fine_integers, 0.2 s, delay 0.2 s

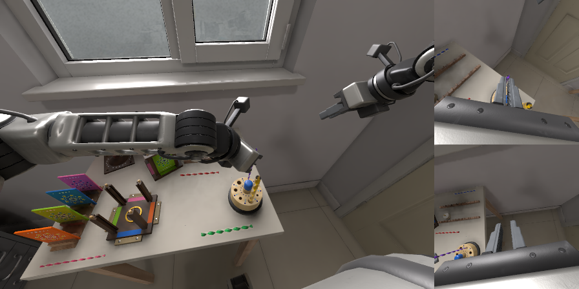R 390 -420 255, 57 -1 -82, -2 -100 0, 18. L 354 -178 190, 26 -69 -68, -94 -34 0, 5. Base. Camera 120 -21 472, 71 -18 -68, -25 -97 0
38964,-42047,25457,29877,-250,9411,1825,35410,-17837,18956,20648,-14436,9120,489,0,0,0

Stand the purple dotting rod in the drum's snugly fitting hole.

38969,-42052,25451,29878,-250,9411,1825,35330,-17837,17843,20653,-14434,9105,23,0,-1,0
